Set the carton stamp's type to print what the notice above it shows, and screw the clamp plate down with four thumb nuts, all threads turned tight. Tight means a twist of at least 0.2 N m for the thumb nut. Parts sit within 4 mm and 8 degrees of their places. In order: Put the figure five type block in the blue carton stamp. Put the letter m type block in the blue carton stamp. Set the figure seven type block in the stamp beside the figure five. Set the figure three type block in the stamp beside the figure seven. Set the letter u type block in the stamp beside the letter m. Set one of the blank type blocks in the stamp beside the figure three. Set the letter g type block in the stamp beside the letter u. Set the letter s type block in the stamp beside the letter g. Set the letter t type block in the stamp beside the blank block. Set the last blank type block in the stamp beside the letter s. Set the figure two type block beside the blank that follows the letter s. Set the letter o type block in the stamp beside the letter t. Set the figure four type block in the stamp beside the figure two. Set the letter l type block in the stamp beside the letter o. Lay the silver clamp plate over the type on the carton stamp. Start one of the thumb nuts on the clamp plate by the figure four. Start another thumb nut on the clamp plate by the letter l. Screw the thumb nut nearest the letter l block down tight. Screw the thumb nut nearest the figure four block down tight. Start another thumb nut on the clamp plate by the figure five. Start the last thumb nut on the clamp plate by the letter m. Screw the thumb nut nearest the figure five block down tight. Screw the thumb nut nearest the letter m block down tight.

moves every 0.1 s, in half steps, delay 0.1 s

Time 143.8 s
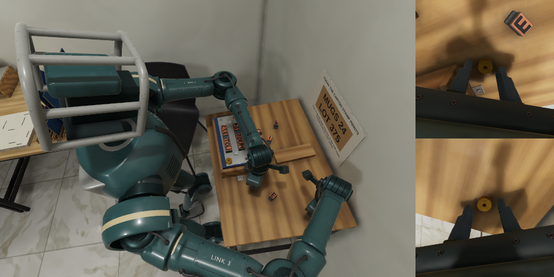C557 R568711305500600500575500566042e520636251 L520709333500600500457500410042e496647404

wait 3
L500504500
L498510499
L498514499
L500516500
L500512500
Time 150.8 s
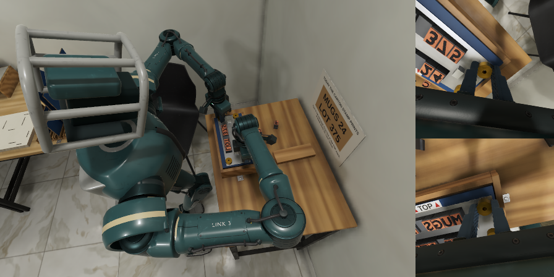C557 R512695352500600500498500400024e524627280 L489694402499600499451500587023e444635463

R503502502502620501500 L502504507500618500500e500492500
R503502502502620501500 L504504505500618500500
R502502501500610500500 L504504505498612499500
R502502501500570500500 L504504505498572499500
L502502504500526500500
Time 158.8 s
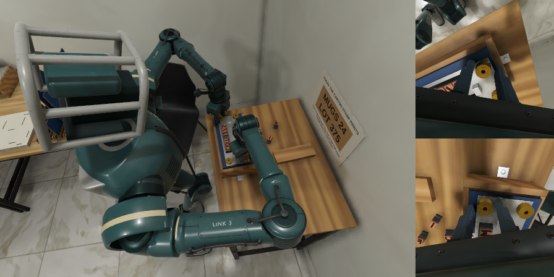C557 R512695353500600501413501450036e524628279 L489694403499600500549500587035e444634463

R500500500500386500500 L500500500500386500500
R501500498500382500500 L500502500500382500500
R501500498498380499500 L500500500502380501500e503498500
R500500500498380499500e500492500 L500500500502380501500
R500500500500380500500 L500500500501380498500
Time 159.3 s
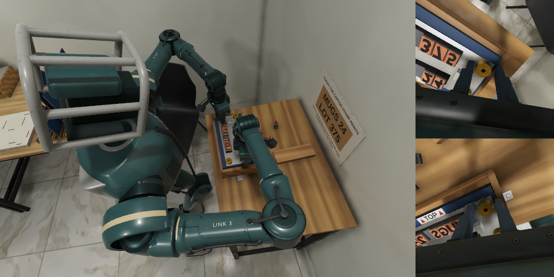C557 R512696353500600500503500400036e524629279 L489694403499600500446500584035e444635463

R500500500501380498500 L500500500501380498500
R500502500501382498500 L500500500502382501500
R500500500500382500500 L500500500502382501500
R500500500498380499500 L500500500500380500500
R500500500500380497500 L500500500500380500500
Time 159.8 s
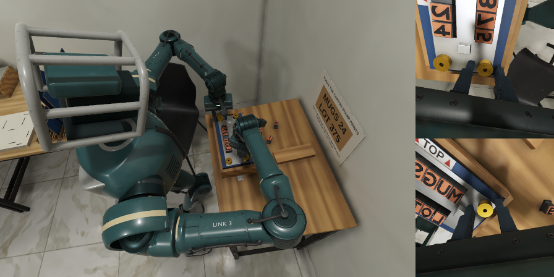C557 R513695353500600500591500459036e524628279 L489694403499600500401499488035e444636463

R500500500500380500500 L500500500500380500500e501494498
R500500500500382500500 L500500500503382500500
R500500500500382500500 L500500500503382500500
R498500499500380500500e499494504 L500500500500380500500
R500500500498380499500 L500500500500380500500
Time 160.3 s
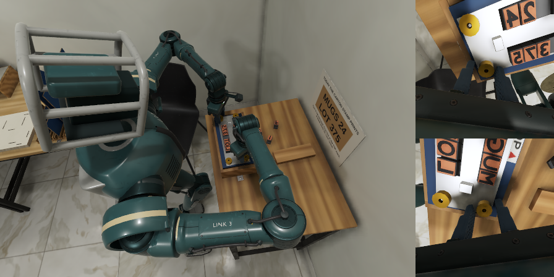C557 R512695353500600501576500564036e524629279 L489694403499600500467500405035e444636463

R500500500500380497500 L500500500500380500500
R500500500500380500500 L500500500500380500500
R500500500500380500500 L500500500501380498500e501496498
R500500500500382500500 L500500500503382500500
R500500500500382500500 L500500500500382500500
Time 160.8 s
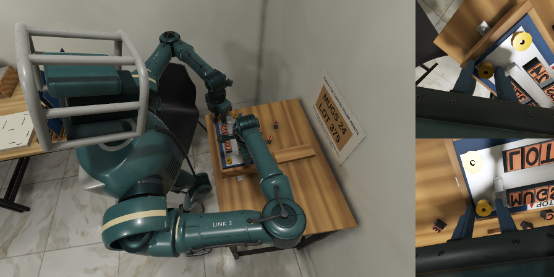C557 R512695353500600501474499597036e524628279 L489694403500600500572500430035e444637463

R500500500498380499500 L500500500500382500500
R500500500500388497500 L500500500500390500500
R500500500500430500500 L500500500500430500500
R500500500 L500500500500474500500
hold
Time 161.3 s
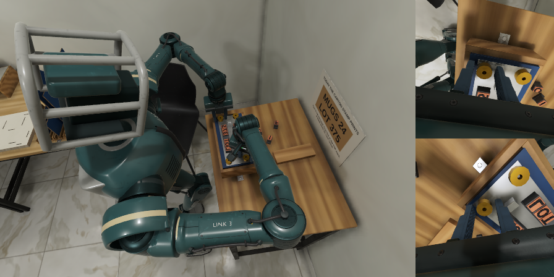C557 R513695353500600500410500543036e524629279 L489694403499600500600501509035e444638463

L500500500
R500500500500500500480 L500500500500502500481
hold
hold
hold
R499500502500508500500 L500500500500508500500
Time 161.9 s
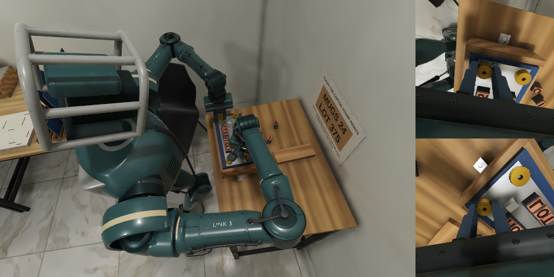C557 R513695353500600500410500543025e524629279 L489694403499600500600501509025e444638463

R499500502500550500500 L500500500500550500500
R499500502500594500500e500494500 L500500500500594500490e503492500
R499500502502616501500 L500500500500614500500
R499500502502618501500 L499500502499618502500
R499500502502620501500 L497500500499620502500
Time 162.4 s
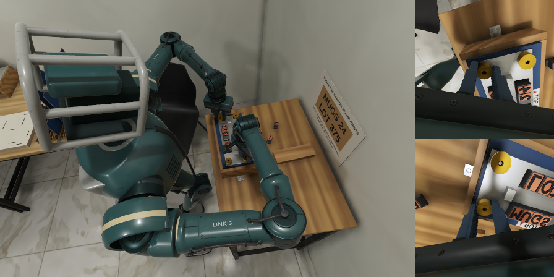C557 R513695353500600500448500586024e524628279 L489694403500600500588501453024e444637463

R499500502502620501500 L497500500499618502500
R499500502502620501500 L496500502499620502500e499492502
R498500503500620500500 L498500503500620500500
R498500503500620500500e500494500 L496500505500618500500
R499500504502618501500 L496500505499618502500
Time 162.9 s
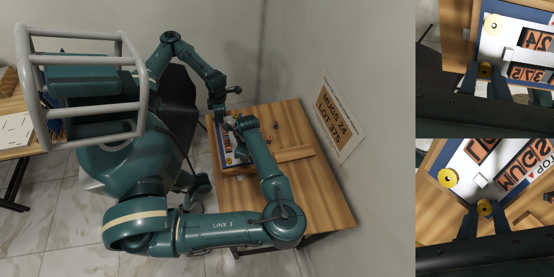C557 R513696352500600500555500583024e524629279 L489694402500600500495500400024e444637463

R500500503502618501500 L498500506499618502500
R500500503500620500500 L497500508500618500500e498490499
R500500503500620500500 L497500508500620500500
R500500503500620500500 L498500509502620501500
R500500503500620500500 L498500509502620501500
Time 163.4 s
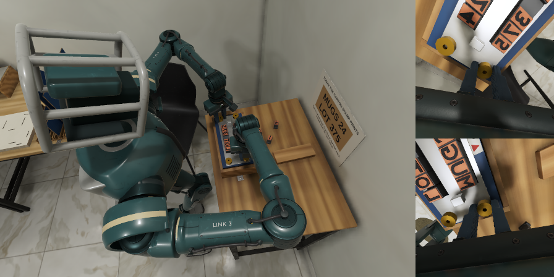C557 R512696352500600500599500487024e524628279 L489695402500600499408499461024e444636463

R500500503502620501500 L498500509503618500500
R500500503502620501500 L501500508501618498500
R500500503502620501500e500494500 L501500508500618500500e500492500
R500500503502618501500 L501500508500618500500
R500500503502618501500 L501500508501620498500
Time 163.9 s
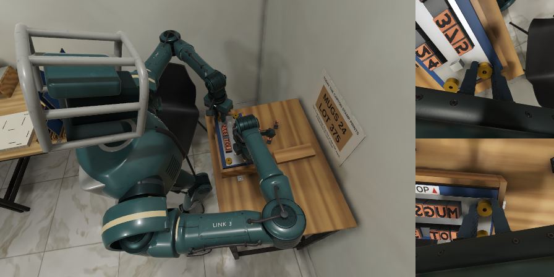C557 R512696352500600500531500405024e524628279 L489695402499600499425499566024e445636463

R500500503502620501500 L502500507500618497500
R500500503500620500500 L502500507498618499500
R500500503500620500500 L502500507498618499500e498492499
R500500503502612501500 L504500505498610499500
R500500503502570501500 L504500505500570500500
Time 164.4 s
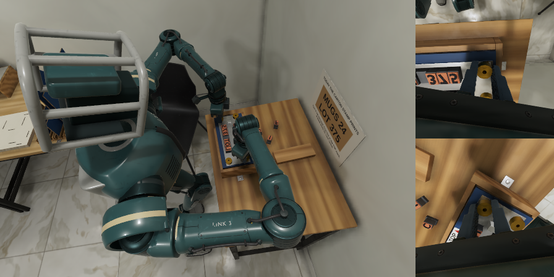C557 R512696352500600500427500431024e524628280 L489695402499600500527500596024e445635463

hold
hold
hold
R500500503500500500512 L502500504500500500512
hold
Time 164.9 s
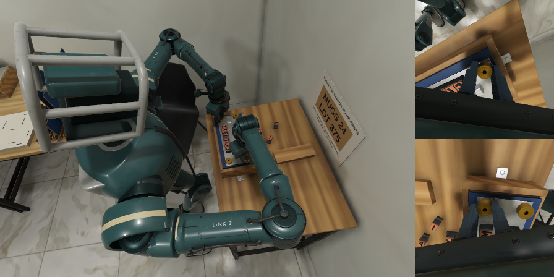C557 R512696352500600500410500457024e524628279 L489695402499600500556500583023e445635463

hold
L500500500500498500500
R500500500500472500500 L500500500500472500500
R500500500500424500500 L500500500500424500500
R500500500500392500500 L500500500500392500500
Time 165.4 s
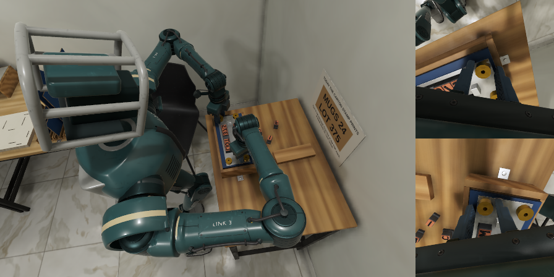C557 R512696353500600500418500443036e524628280 L489695403499600500542500591035e444635463

R501500498500382500500 L500500500500382500500
R501500498501382498500e500494500 L500500500503380500500e502498501
R500500500501380498500 L500500500503380500500
R498500499498380499500 L501500498500382500500
R500500500498380499500 L500500500500382500500
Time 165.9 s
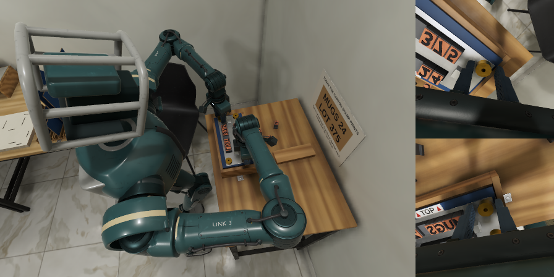C557 R512696353500600501514501401036e524628279 L489695403499600500437500578035e444635463

R500500500500380500500 L500500500502380501500e503498500
R500500500500380500500 L500500500502380501500
R500500500500382500500 L500500500500380500500
R500500500501382498500 L500500500501380498500
R500500500501380498500e500496500 L500500500502380501500
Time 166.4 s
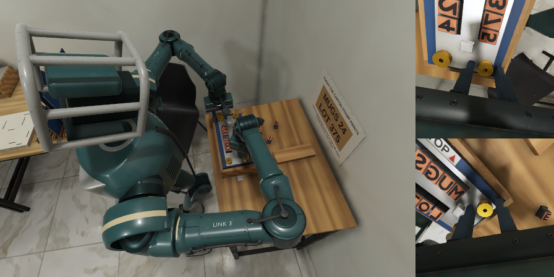C557 R512696353500600500595500470036e524629279 L489695403500600499403499477035e444636463

R500500500500380500500 L500500500502382501500
R500502500498382499500 L500500500501382498500
R500502500498380499500 L500502500500380500500
R500500500500380500500 L500500500500380500500
R500500500500382500500 L500500500500382500500e500498500
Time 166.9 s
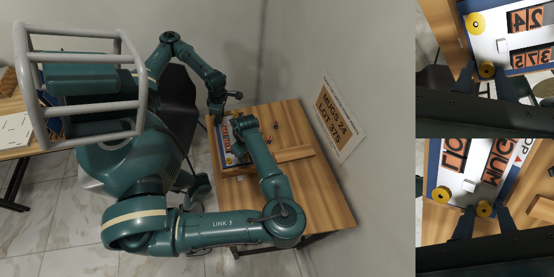C557 R512696353500600500568500573036e524628279 L489695403499600500479500402035e444637463

R500500500500382500500 L500500500502382501500
R500498500500380500500e500496500 L500498500502380501500
R500498500501380498500 L500500500501380498500
R500500500501380498500 L500500500501380498500
R500502500498380499500 L500500500500380500500
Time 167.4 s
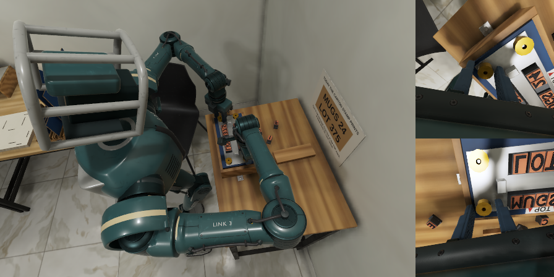C557 R512696353500600501464499593036e524628279 L489695403500600500579500438035e444637463

R500500500498382499500 L500500500500382500500
R500500500498408499500 L500500500500408500500
R500500500500454500500 L500500500500454500500
L500500500
hold
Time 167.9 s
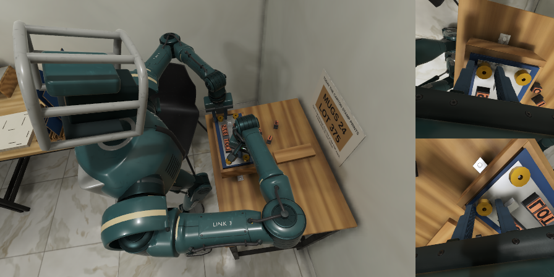C557 R512696353500600500409500542036e524629279 L489695403499600500599501510035e444639463

hold
R500500500500500500480 L500500500500500500480
hold
hold
hold
hold
